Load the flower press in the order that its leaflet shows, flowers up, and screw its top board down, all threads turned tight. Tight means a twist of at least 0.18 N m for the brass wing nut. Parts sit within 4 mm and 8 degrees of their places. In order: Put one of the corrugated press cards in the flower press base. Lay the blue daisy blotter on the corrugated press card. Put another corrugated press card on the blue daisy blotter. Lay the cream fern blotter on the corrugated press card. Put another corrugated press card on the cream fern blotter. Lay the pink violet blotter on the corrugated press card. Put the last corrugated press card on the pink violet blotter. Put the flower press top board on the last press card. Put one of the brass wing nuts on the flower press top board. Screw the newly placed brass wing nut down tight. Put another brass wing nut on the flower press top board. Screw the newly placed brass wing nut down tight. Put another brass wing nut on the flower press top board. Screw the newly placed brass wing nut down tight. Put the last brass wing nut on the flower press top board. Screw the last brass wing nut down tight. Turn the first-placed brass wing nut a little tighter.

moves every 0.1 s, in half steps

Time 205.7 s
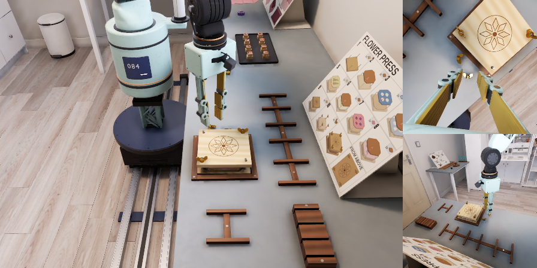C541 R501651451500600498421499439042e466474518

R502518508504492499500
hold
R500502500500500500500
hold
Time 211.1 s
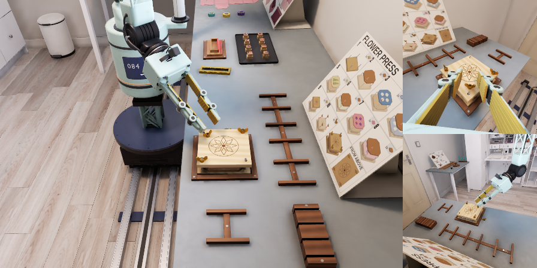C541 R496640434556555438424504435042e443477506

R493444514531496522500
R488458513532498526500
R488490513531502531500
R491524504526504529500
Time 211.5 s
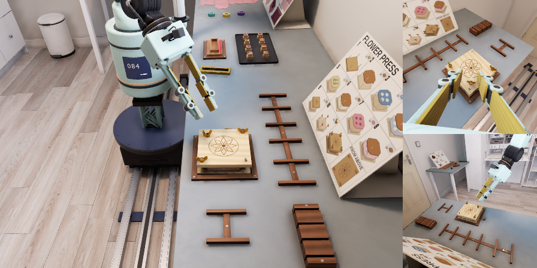C541 R494632437545576453424505435042e441461525

R497536496520504527500
R500534492512504520500
R503522493507502513500
R501512496502502508500
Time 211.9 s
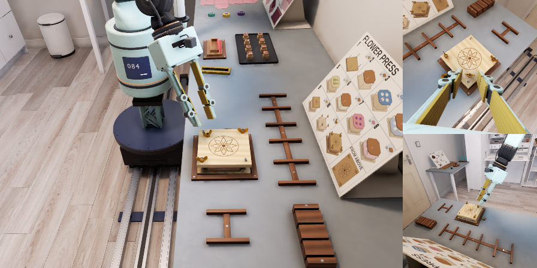C541 R493639436533586461422501437042e446463524

hold
R500502500500500502500
hold
hold
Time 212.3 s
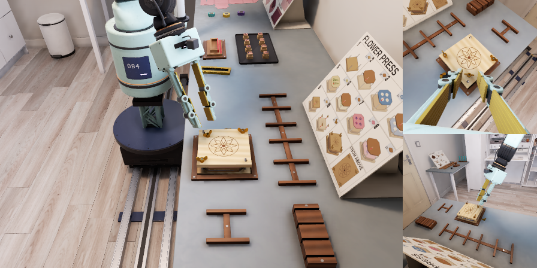C541 R493639435531587461422500437042e447464524

hold
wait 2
R502500502
hold
R500500502
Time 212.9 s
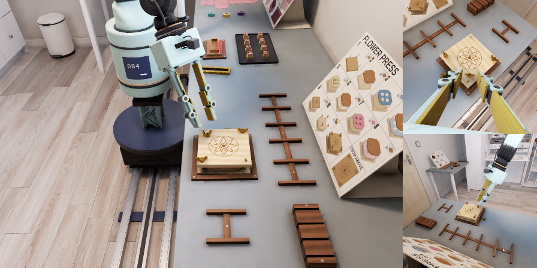C541 R494639436531587461422500437042e447464524

hold
hold
R503514495
R506530491500502500500
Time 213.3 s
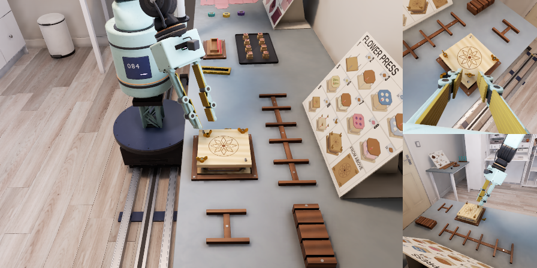C541 R494641435531587461422500437042e448464523

R508536488
R506530491
R505520495
R504514497
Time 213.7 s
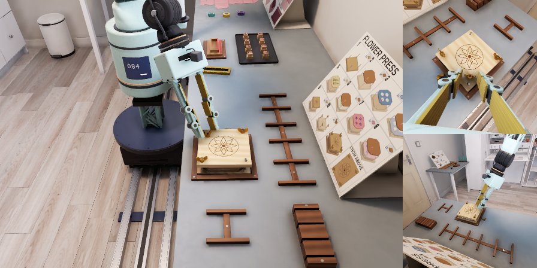C541 R495648433531587461422500438042e450469518

R502504498
hold
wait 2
R500500500500500500483
hold
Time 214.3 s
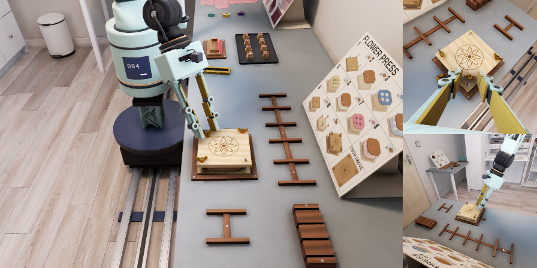C541 R495648433531587461422500438042e451469517

hold
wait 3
R500500500500500500493
hold
hold
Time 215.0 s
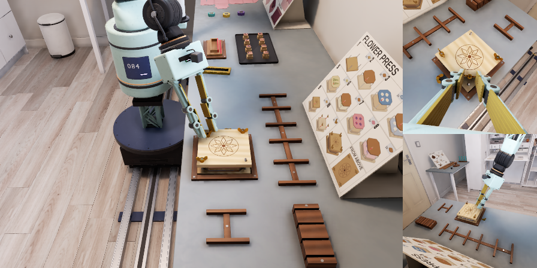C541 R495648433531587461422500438031e451469517

R498486502498504500500
R496472503498510500500
R492468510498514500500
R488478513500516500500
